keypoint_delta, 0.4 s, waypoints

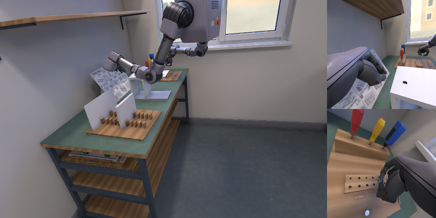R -1 501 1884, -1 100 0, -63 -1 78, 3, tips 15 33 108, 22 57 109, 5 45 65, -12 42 58, -28 39 52. L -347 360 1377, 36 75 56, 40 42 -82, 0, tips 14 -38 123, 20 -48 125, 5 -50 124, -11 -51 122, -37 -88 109. Base. Camera 1417, -5 47 88, 99 11 0

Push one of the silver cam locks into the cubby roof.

R385412451491500501512500502t501503499i500497499m500500500r500499500l500500500 L500500499t501496499i500497500m500501500r500500500l500500500 B500500500
